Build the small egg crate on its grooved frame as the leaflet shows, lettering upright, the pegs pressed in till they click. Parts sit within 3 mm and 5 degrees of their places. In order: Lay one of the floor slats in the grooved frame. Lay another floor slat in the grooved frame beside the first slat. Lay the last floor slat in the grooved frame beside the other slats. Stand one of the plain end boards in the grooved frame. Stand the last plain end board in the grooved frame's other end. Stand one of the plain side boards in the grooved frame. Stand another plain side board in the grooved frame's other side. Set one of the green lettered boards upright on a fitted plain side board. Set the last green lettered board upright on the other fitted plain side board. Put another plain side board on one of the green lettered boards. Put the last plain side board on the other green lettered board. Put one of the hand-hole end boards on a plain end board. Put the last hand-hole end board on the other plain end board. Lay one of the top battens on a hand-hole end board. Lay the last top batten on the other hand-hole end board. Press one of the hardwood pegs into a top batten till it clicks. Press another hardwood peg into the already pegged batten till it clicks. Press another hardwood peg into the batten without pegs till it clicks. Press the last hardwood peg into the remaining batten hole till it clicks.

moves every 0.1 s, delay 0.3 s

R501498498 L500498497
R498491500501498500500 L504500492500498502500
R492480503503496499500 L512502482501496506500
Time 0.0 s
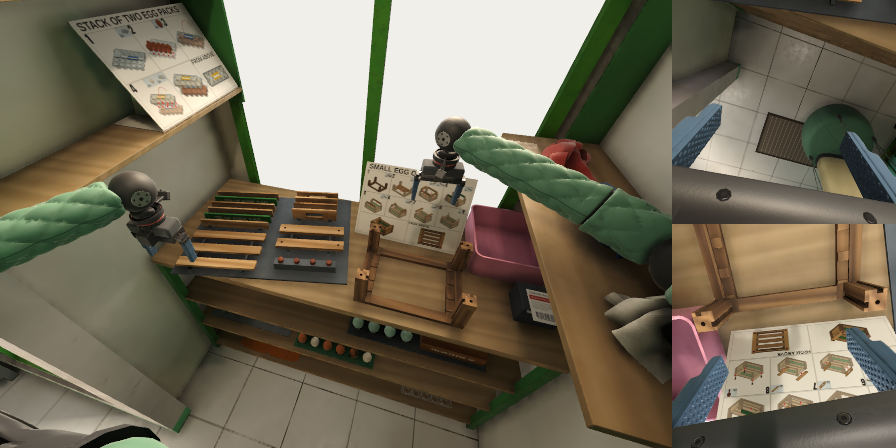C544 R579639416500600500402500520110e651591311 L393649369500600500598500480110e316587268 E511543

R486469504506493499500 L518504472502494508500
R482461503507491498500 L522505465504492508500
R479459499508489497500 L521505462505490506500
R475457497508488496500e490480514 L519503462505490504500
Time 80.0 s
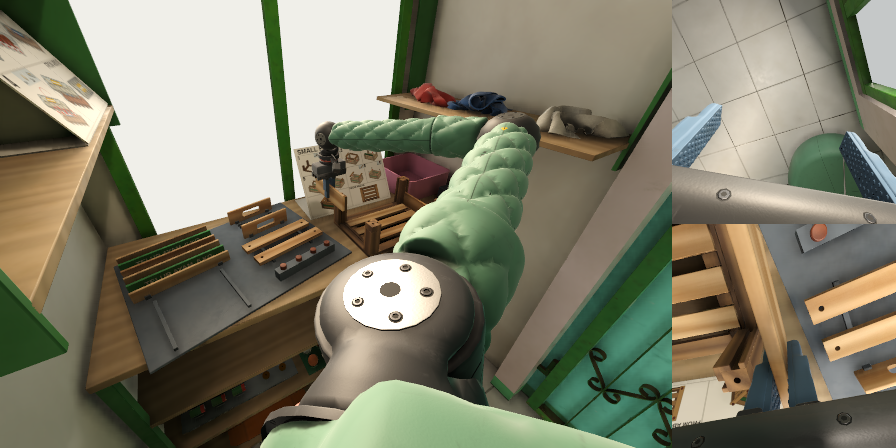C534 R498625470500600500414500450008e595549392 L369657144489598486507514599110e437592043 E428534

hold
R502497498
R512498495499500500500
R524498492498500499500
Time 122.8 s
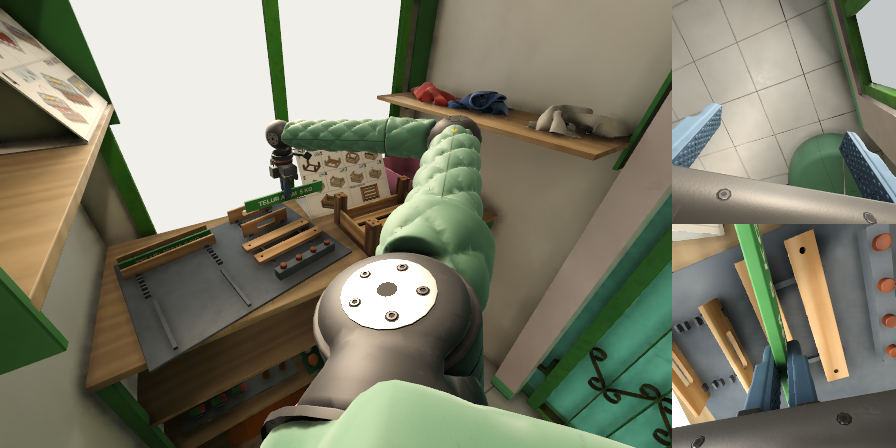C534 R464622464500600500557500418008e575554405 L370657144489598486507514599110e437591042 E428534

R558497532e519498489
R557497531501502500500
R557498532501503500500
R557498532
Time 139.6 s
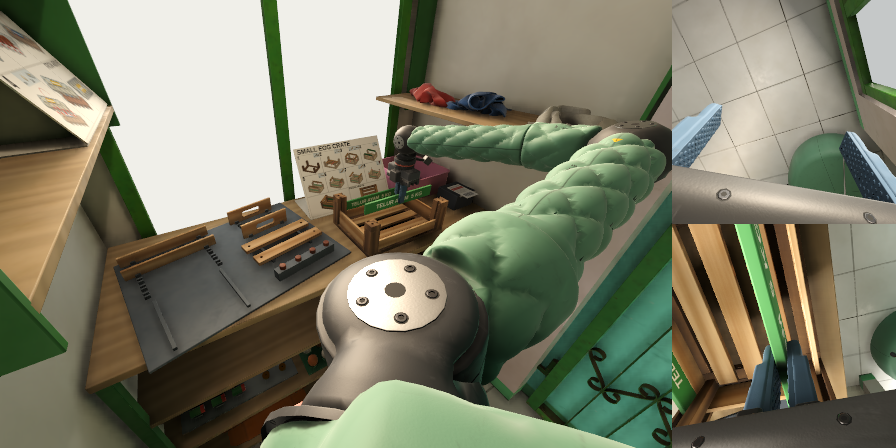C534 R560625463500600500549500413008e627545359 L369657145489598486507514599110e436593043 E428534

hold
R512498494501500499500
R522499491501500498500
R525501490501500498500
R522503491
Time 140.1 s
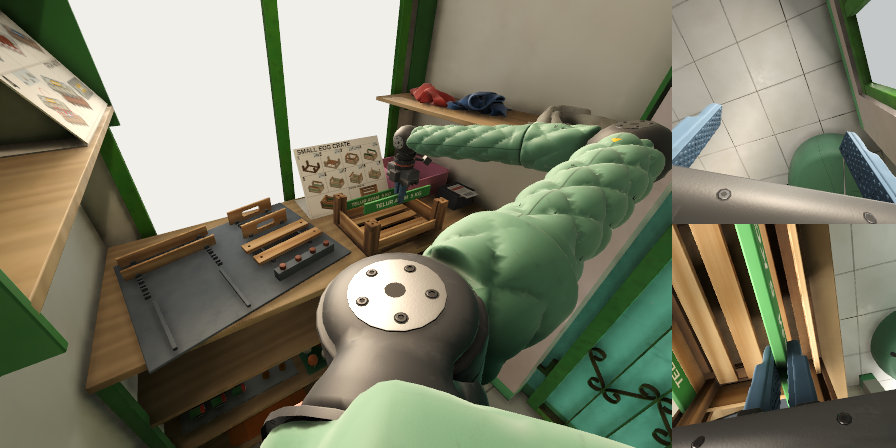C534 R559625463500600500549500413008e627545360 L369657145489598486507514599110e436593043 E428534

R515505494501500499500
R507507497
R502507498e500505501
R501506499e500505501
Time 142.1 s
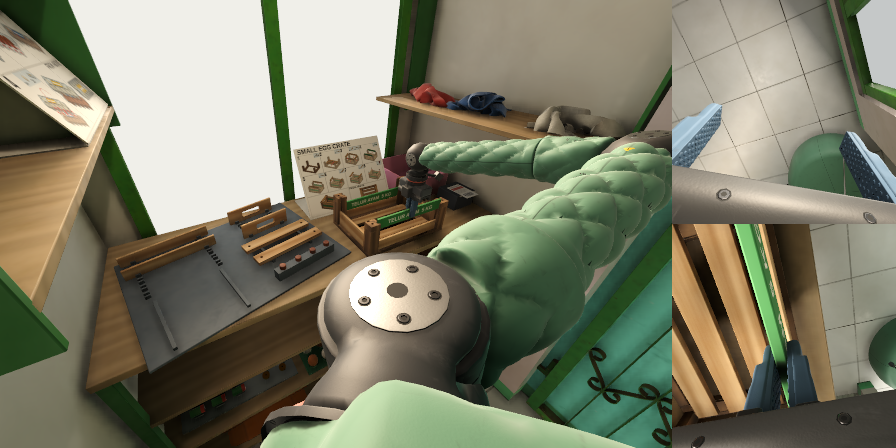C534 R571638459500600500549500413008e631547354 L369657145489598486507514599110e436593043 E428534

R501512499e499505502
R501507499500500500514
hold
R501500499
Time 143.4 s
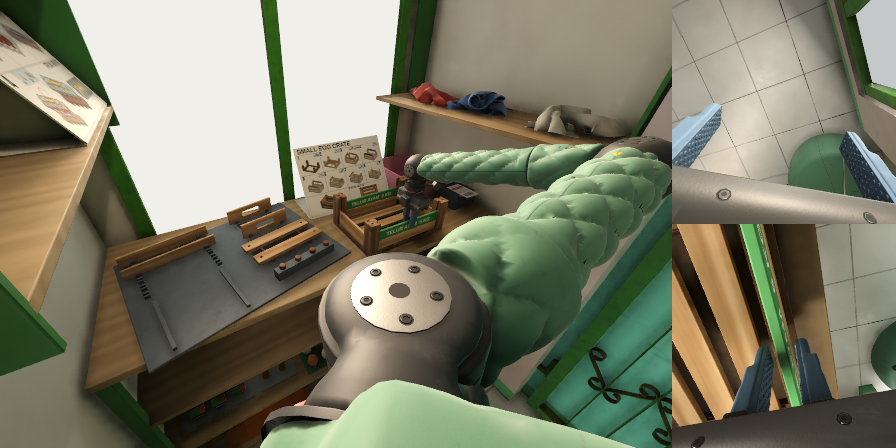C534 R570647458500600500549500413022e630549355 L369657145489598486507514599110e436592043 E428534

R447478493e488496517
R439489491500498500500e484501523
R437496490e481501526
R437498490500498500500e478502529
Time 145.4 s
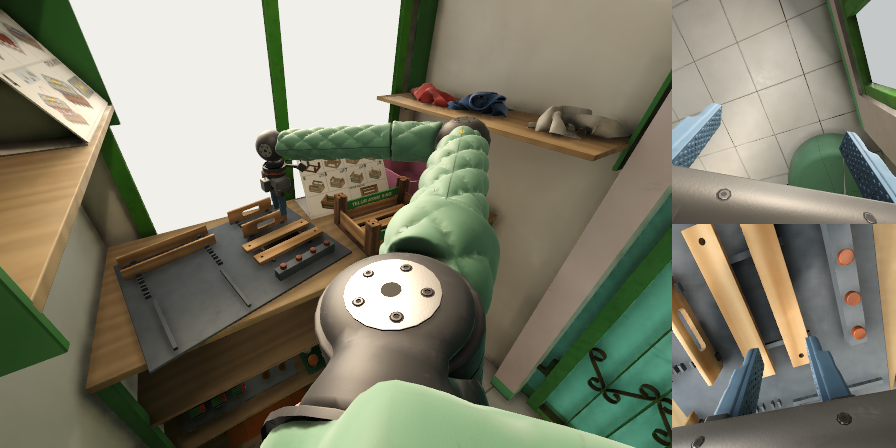C534 R454623442500600500559500419040e574554405 L370657144489598486507515599110e437592042 E428534

R437498489501498500500
R438498489501498500500e437510512
R439498490500498501500
R437496490500498501500
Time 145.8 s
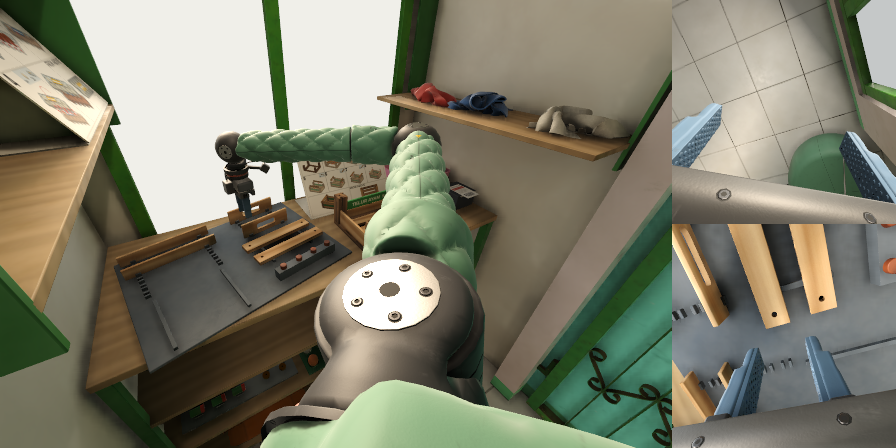C534 R427623438500600499561500421040e551560413 L370657144489598486507515599110e437592042 E428534

R438498489501498500500
R437498489501498500500
R441502490e437508495
R446506491501499501500e441506493
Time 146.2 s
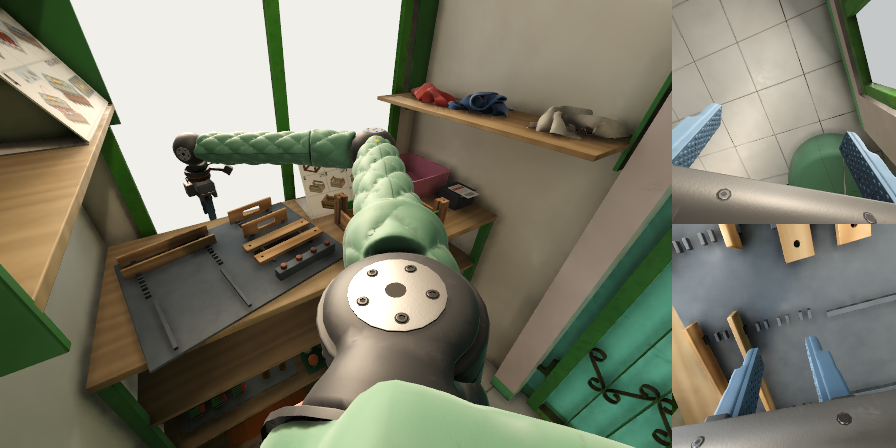C534 R403623435500600499564499423040e525564417 L370657144489598486507515599110e438591042 E428534

R456512492e451508492
R470518495500499501500e463509493
R484518498e476507495
R494514499e486509496
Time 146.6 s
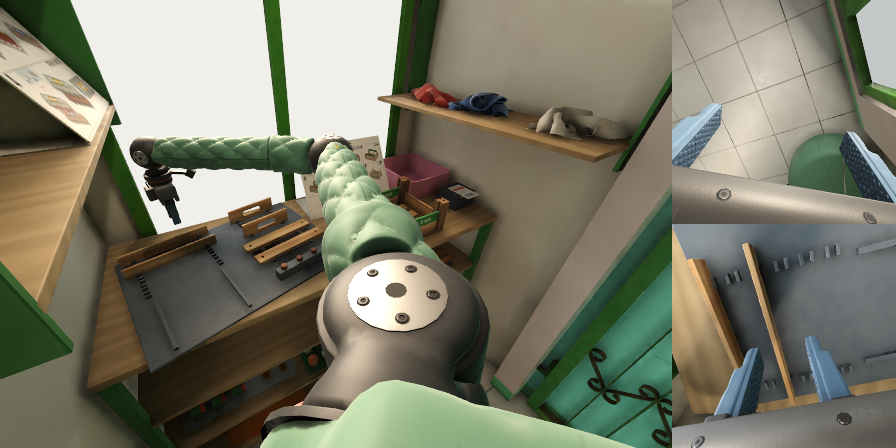C534 R374625431501600500565500424040e500567416 L371657144489598486507515599110e438591042 E428534

R500507499e492507497
Re493504498
hold
hold
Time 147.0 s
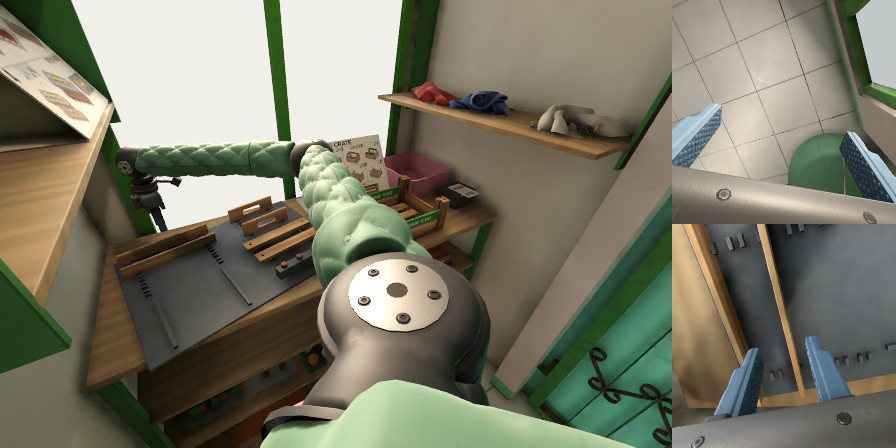C534 R365631430500600500566500425040e491569414 L371656144489598486507514599110e439590042 E428534

hold
hold
hold
R502499500
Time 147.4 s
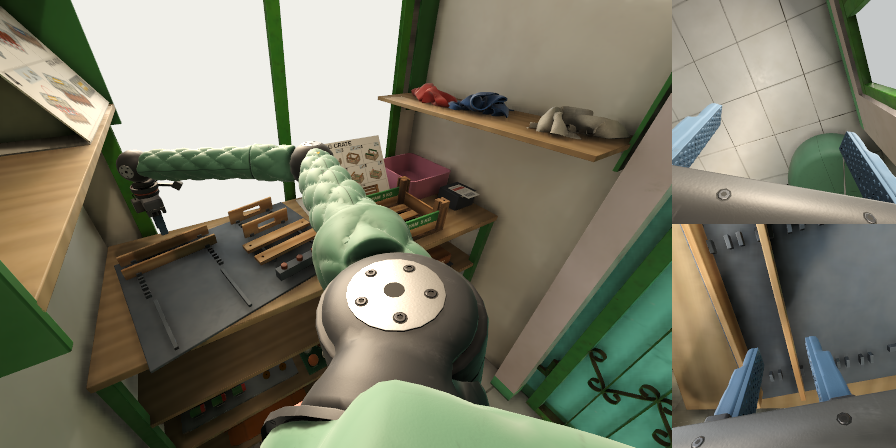C534 R365634429500600500566500425040e491570414 L371657144489598486507514599110e438591042 E428534

hold
hold
hold
R501512500500500500483
R501526500
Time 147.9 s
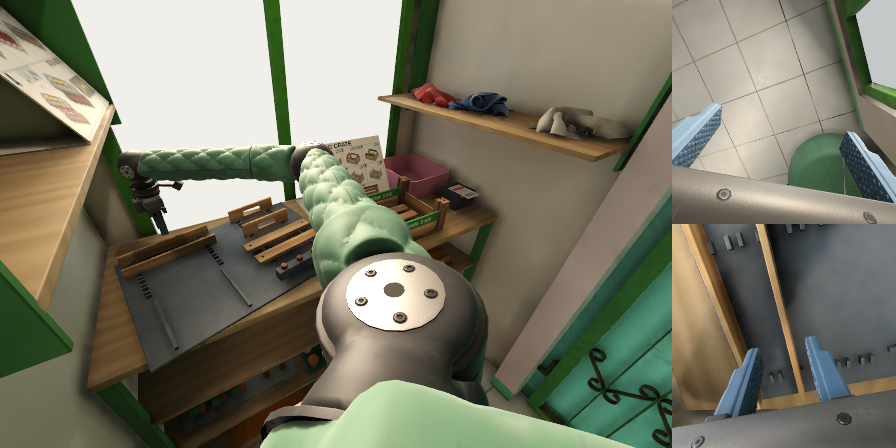C534 R365634430500600500566500425040e491571414 L371657144489598486507514599110e438591042 E428534

R501536500
R501537500e490513496
R501535499e491512496
R501530499e491512496
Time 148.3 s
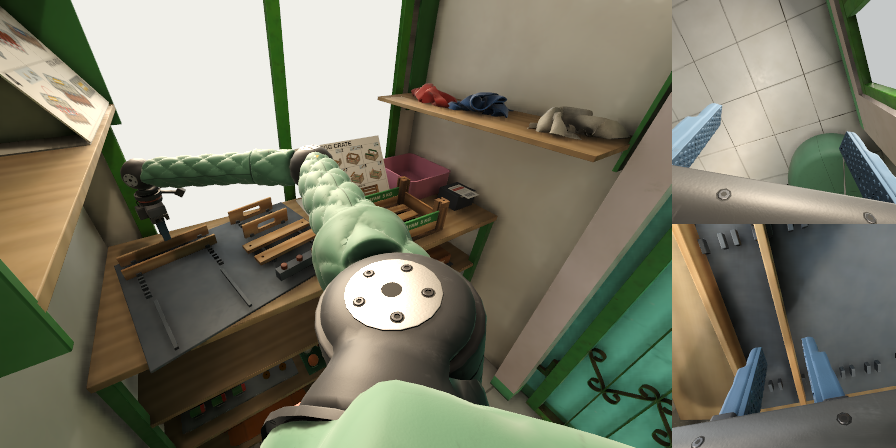C534 R365642430500600500566500425025e491573414 L371657144489598486507514599110e438591042 E428534

R502525499e491512496
R501518500e491509496
R501512499e491507497
R501506499
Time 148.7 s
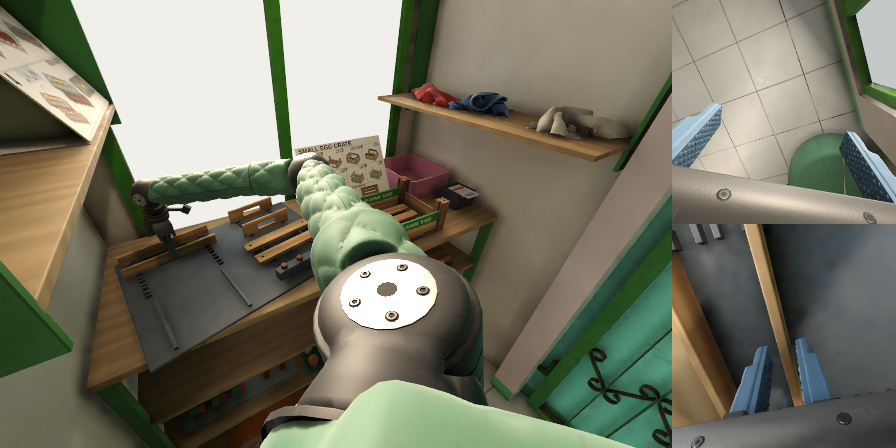C534 R365657430500600500566500425023e489577412 L371657144489598486507514599110e439591042 E428534

hold
hold
R500499499501500500477
hold
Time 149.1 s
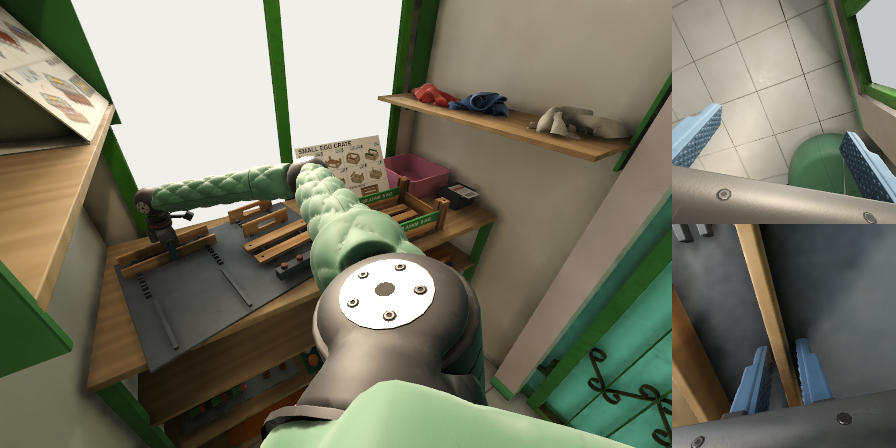C534 R365662430500600500566500425023e488580412 L371657144489598486507514599110e439591042 E428534

R501499499500500500500
hold
hold
hold
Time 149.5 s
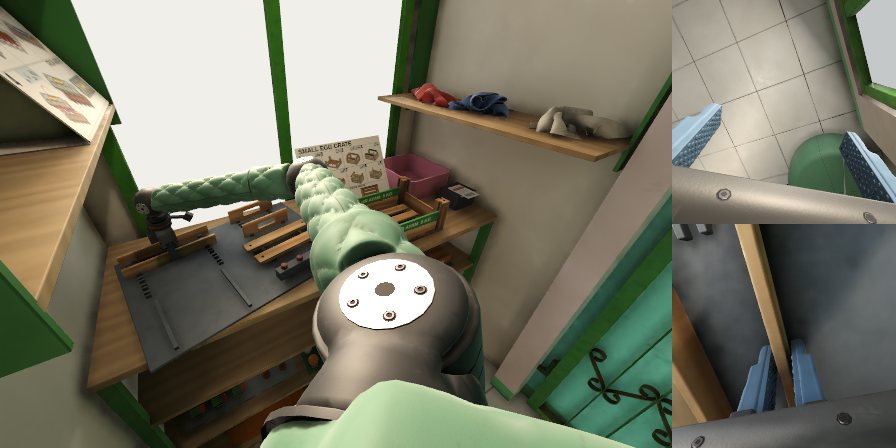C534 R365662430500600500566500425009e488580412 L371657144489598486507514599110e439591042 E428534

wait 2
R501486500
R501472500
R501458500
R502450500e499484502
R509442503e504479504
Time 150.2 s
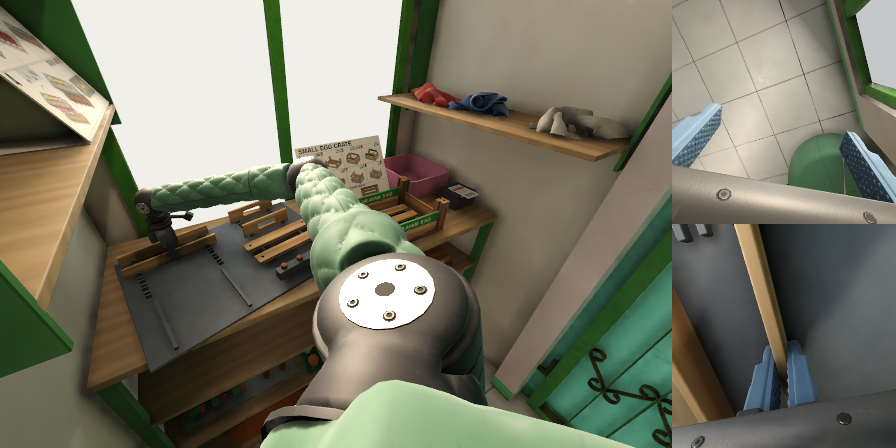C534 R365661430500600500566500425008e489579412 L371657144489598486507514599110e439591042 E428534

R517440506
R531446512500501500500
R544457519500502500500
R554475523499502499500
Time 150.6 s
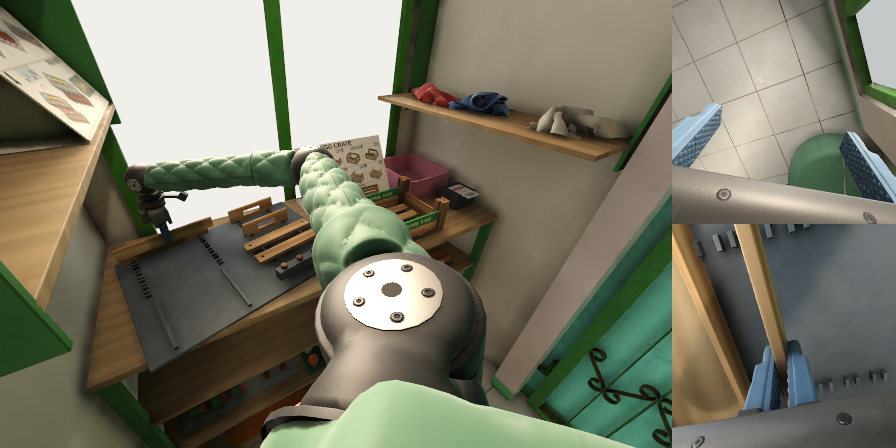C534 R367640430500600500566501425008e492571414 L371657144489598486507514599110e439590042 E428534

R558488525499502499500
R559495526500502500500e546493502
R560498526500502500500e547492500
R561498526500502500500e546493498
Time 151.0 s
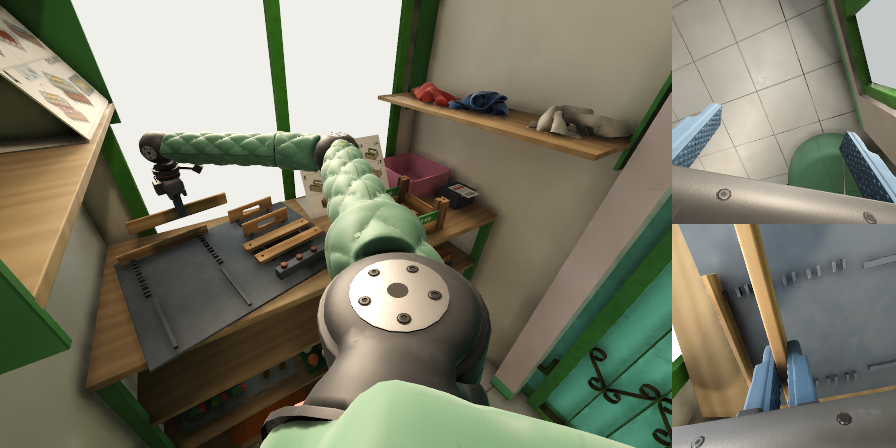C534 R384622438500600500565501424008e509565417 L371656144489598487507514599110e438590042 E428534

R560499525500502500500
R560497525500503500500
R562498526500503499500
R559498525500502499500
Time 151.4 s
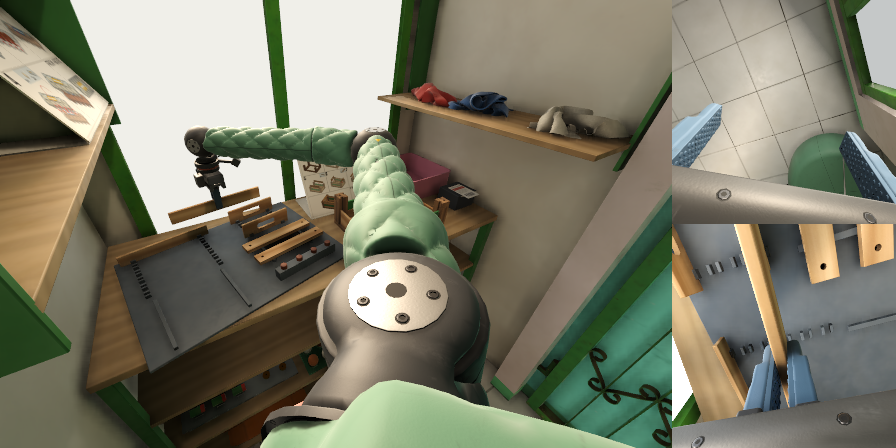C534 R409622449500600500562500422008e532563416 L370657144489598486507514599110e438591042 E428534

R559498525500502500500
R560498525500503500500
R561497526500503500500
R560497525500502500500e533495489
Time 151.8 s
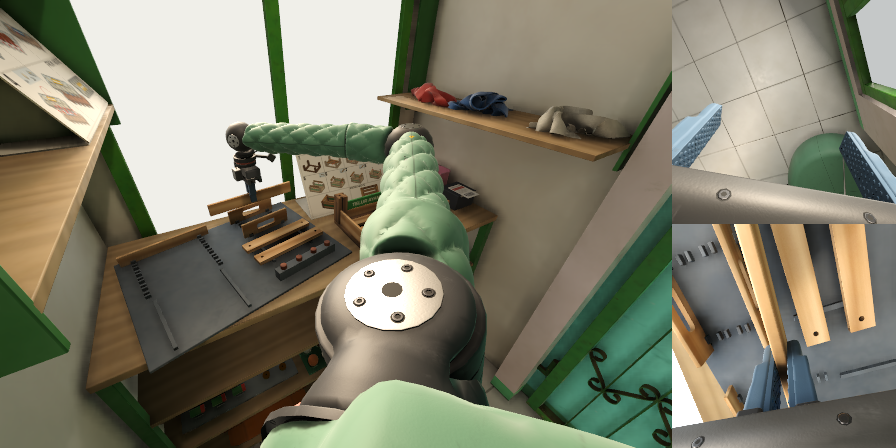C534 R432622459500600500560500420008e552559413 L370657144489598486507514599110e438591042 E428534

R561498525500502500500
R560498525501503500500
R560498526501503499500
R561497526500503499500
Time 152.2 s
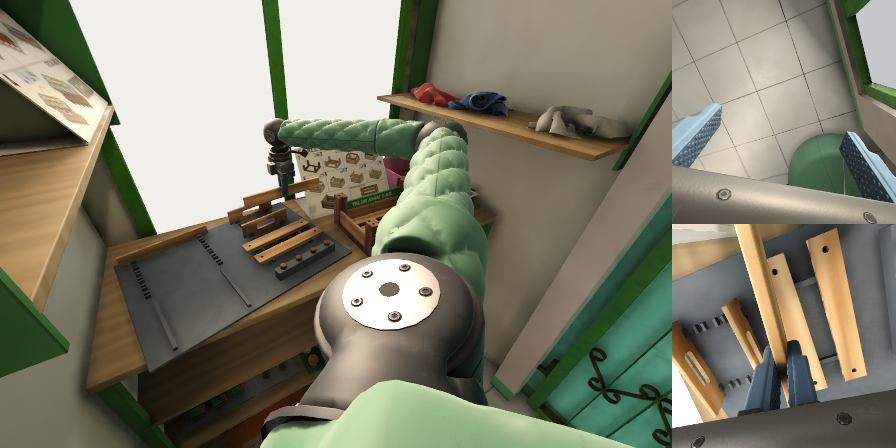C534 R461622472500600500556500417008e569556407 L370657144489598486507514599110e437591042 E428534

R559497525500502500500e521497489
R560498525501502500500e520498489
R559498525501502500500e517498490
R558498524500502500500e513497492
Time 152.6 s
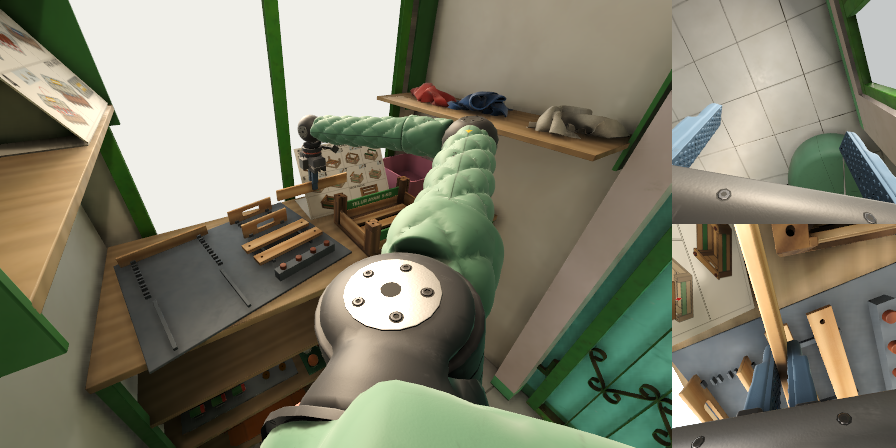C534 R483622482500600500553500415008e581552401 L370657144489598486507514599110e437592042 E428534

R554499522500502500500e510499494
R547501519
R536502514501501499500
R525503510
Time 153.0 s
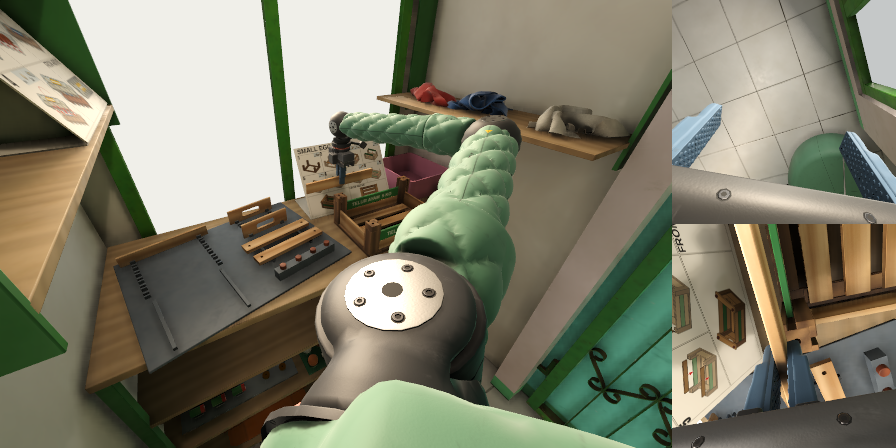C534 R511622494500600500550500414008e589551396 L369657144489598486507514599110e437592042 E428534

R515504505
R507503502
hold
hold
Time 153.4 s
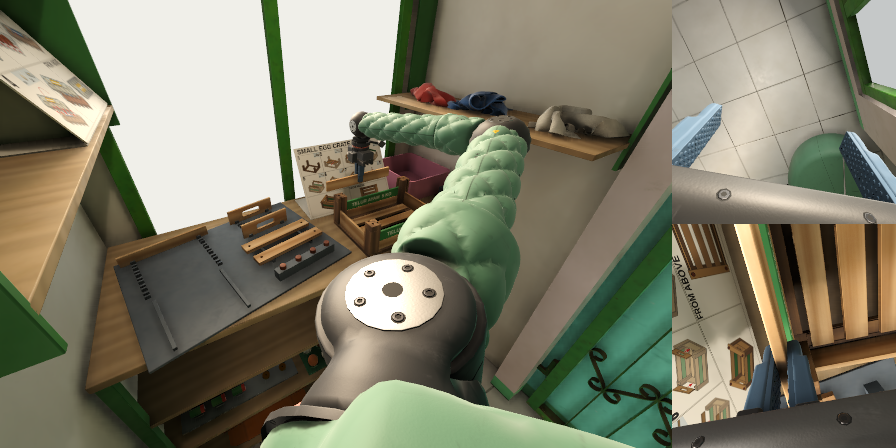C534 R527624501500600500549500413008e592551394 L369657144489598486507514599110e437592042 E428534

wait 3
R500497498
hold
R500497498500500501500
hold
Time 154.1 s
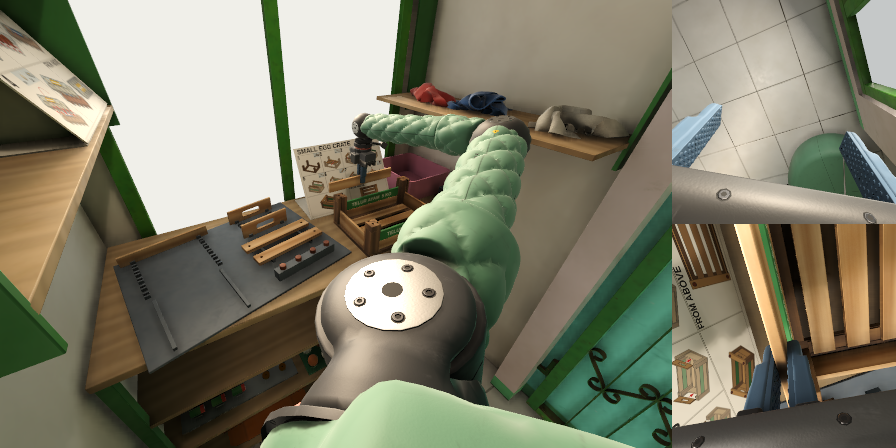C534 R530626502501600500549500413008e592551394 L369657144489598486507514599110e437592042 E428534

hold
R513498505500500499500
R525499512
R529500514501500499500
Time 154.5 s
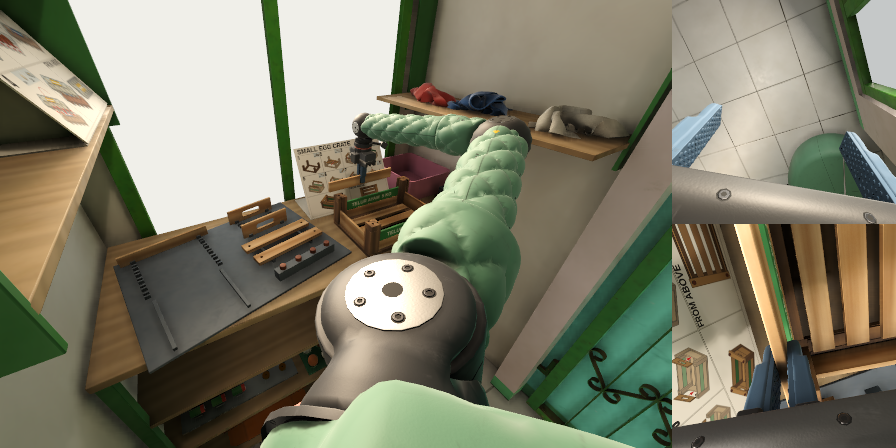C534 R529625502500600500549500413008e593551394 L369657144489598486507514599110e437592042 E428534

R526501512502500498500
R518504508
R510507504
R504507500
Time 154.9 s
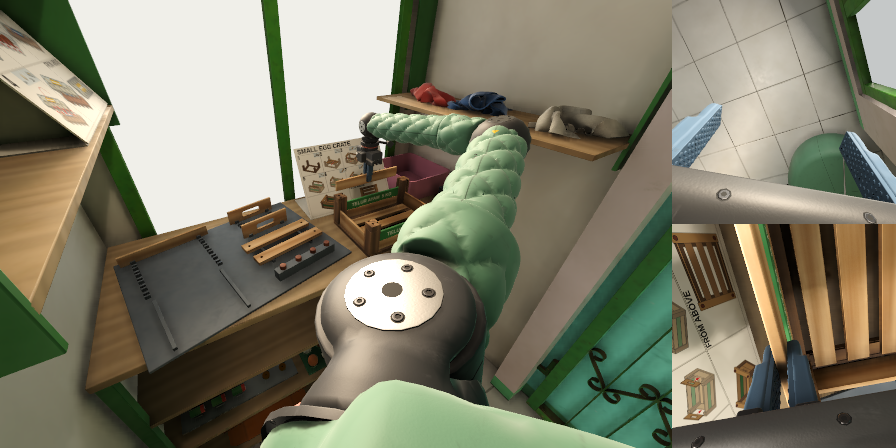C534 R538626506501600500549500413008e592551394 L369657144489598486507514599110e437592042 E428534

R501506499
R500504498
R500503498
R500501498500500501500
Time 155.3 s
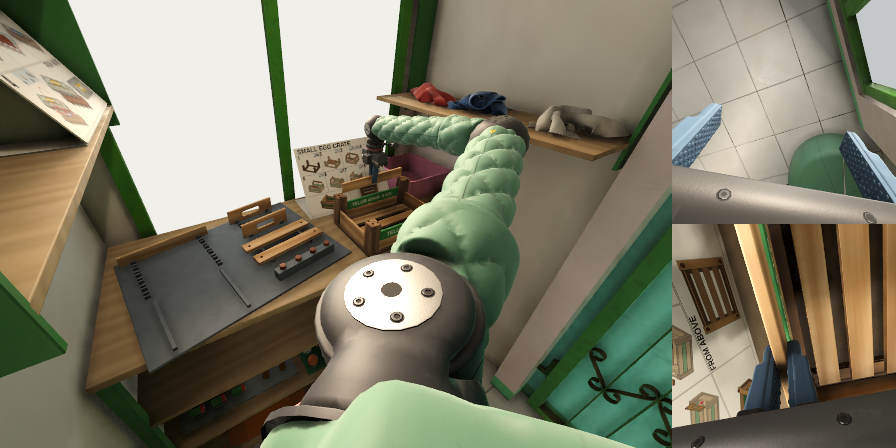C534 R542629509503600502549500413008e592551395 L369657144489598486507514599110e437592042 E428534

R500502499500500501500
R500502499499500501500
R500501499499500501500
R501500499
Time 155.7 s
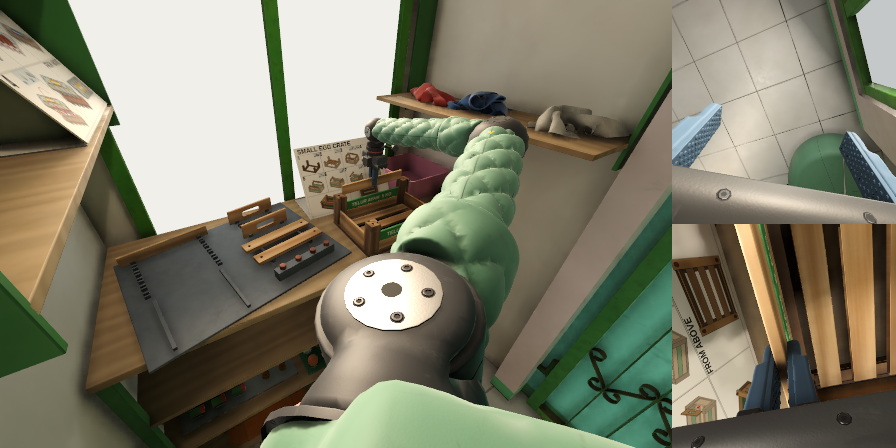C534 R542631509501600501549500413008e592552395 L369657144489598486507514599110e437592042 E428534

hold
hold
R501505499
R501513499
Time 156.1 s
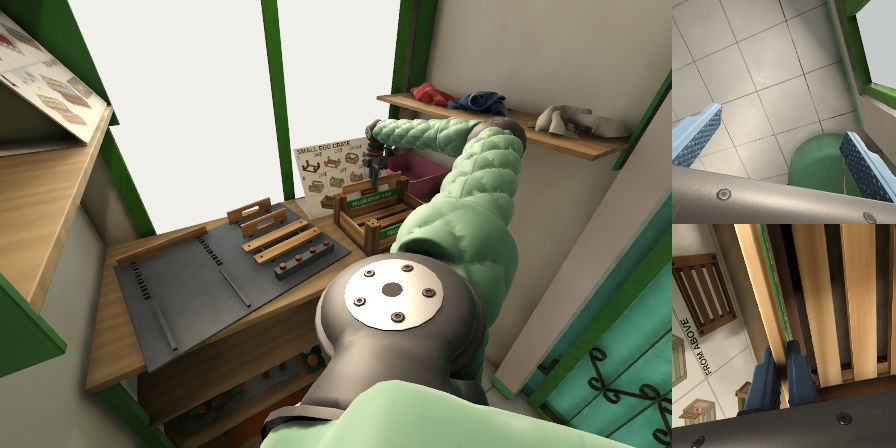C534 R542633509500600500549500413008e591552395 L369657144489598486507514599110e437592042 E428534

R501515499
R501512499
R501507499
R501503499501500500514
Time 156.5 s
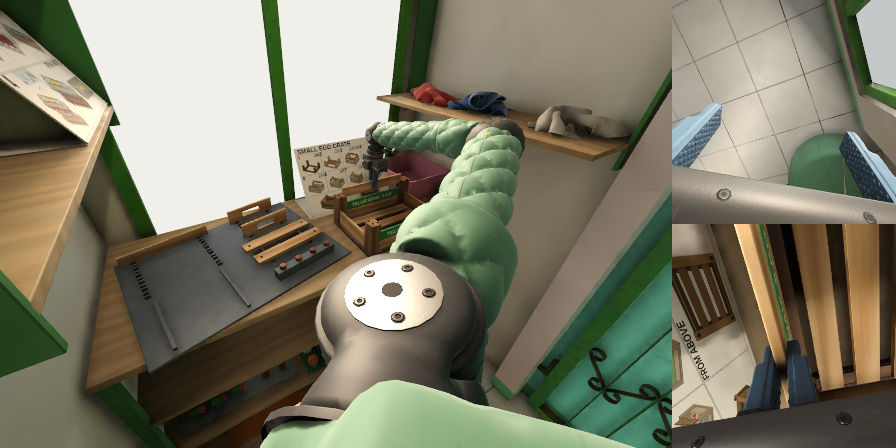C534 R542636509500600500549500413008e590552396 L369657144489598486507514599110e437592042 E428534

R501501498
R501500498500500500500
hold
hold
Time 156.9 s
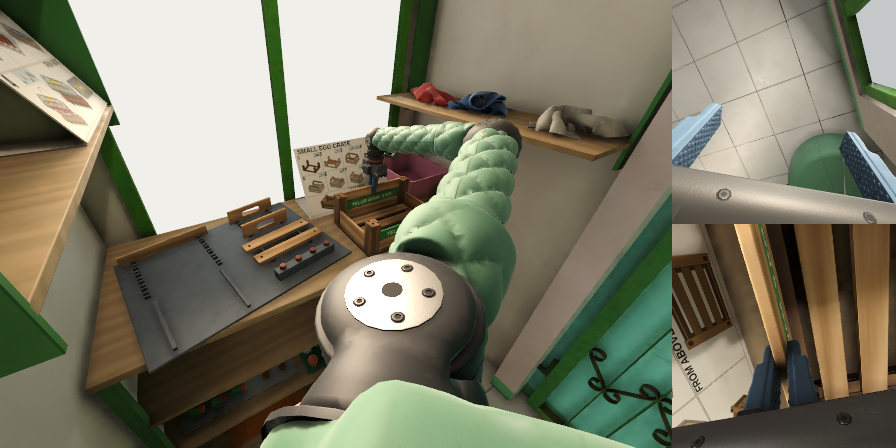C534 R543640509500600500549500413008e590553396 L369657144489598486507514599110e437592042 E428534

hold
hold
R500482499e502501498
R498466498500500500518e504499497
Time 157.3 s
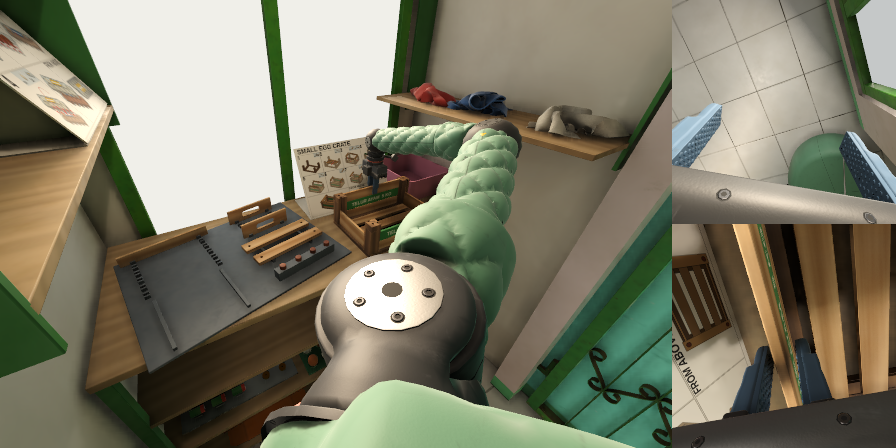C534 R543641509500600500549500413022e589553396 L369657144489598486507514599110e437592042 E428534

R486460493e502497499
R471463488500499500500e499496500
R454474483e493500505
R443487480500499500500
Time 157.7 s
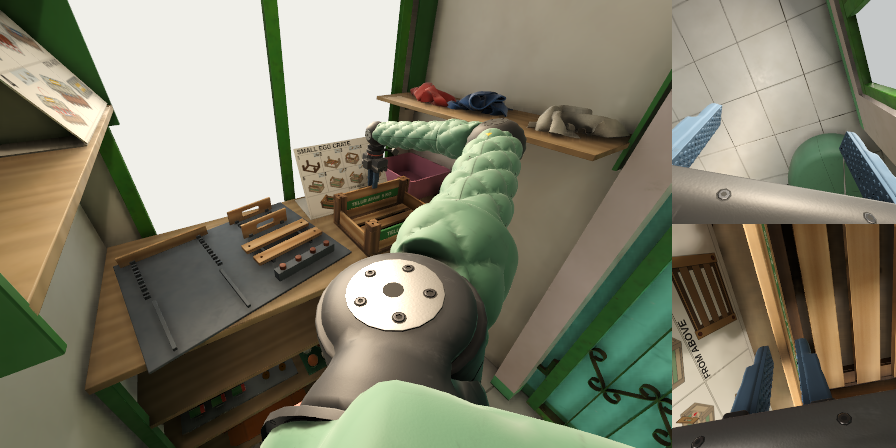C534 R542634509500600500548500413022e591553395 L369657144489598486507514599110e437592042 E428534

R436494478500498500500
R437498477500498500500
R437498476500498500500
R439498477499498500500
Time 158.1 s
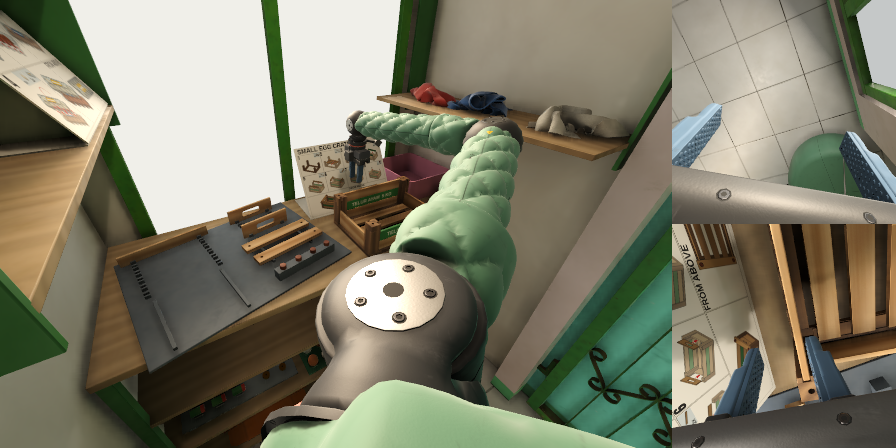C534 R520623502500600501550501413040e590552396 L369657144489598486507514599110e437592042 E428534

R437498477499497500500
R438498477
R438498477500498501500
R438498477500498501500
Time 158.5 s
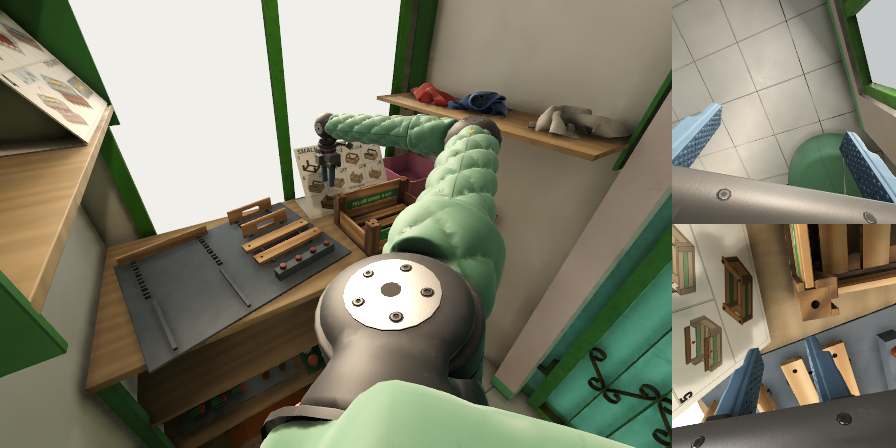C534 R497623494501600500552500415040e581553401 L369657144489598486507514599110e437592042 E428534

R438498477500498500500
R438498477500497500500
R439498477
R438497477500498501500
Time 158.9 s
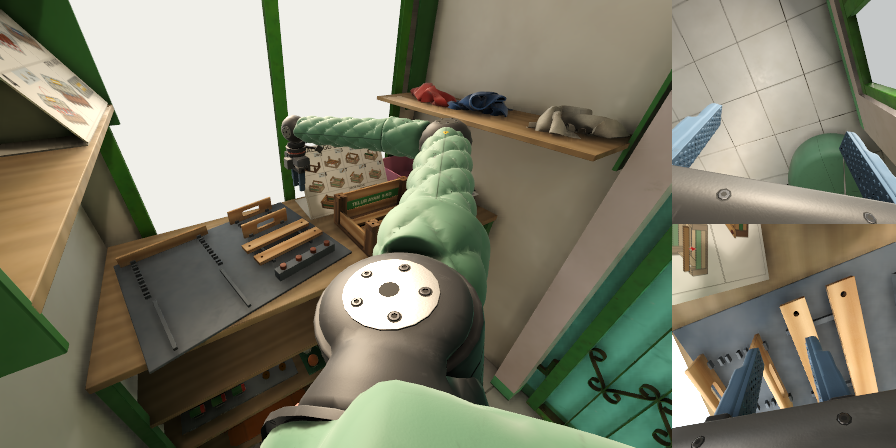C534 R466623483500600500555500417040e569555407 L370657144489598486507515599110e437592042 E428534

R437498477500497500500
R439498478500497500500e451509510
R437498477e449508508
R439497478501498501500e446506507
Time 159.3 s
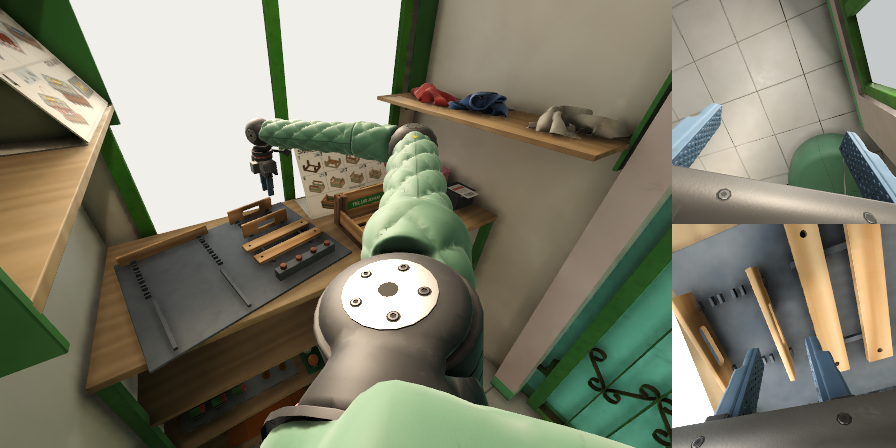C534 R439623474500600500558500419040e552559413 L370657144489598486507515599110e438591042 E428534

R437498477501497500500
R437497477500498500500
R438498476500498500500
R437498477500498501500
